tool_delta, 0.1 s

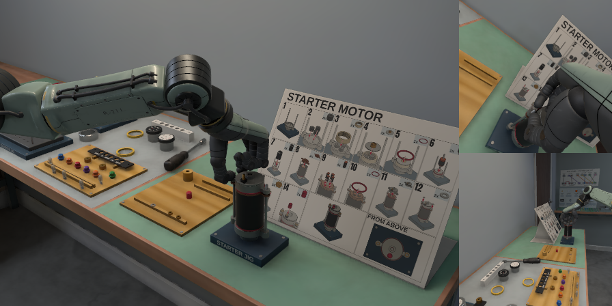R 11 440 822, 2 100 2, 69 -3 72, 3, tips 23 40 129, 24 73 131, 8 53 89, -13 48 80. Base. Camera 580, 0 42 91, 100 1 0

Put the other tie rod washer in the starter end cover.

R500500494500500500499t500500500i500500500m500500500r500500500 B500500500
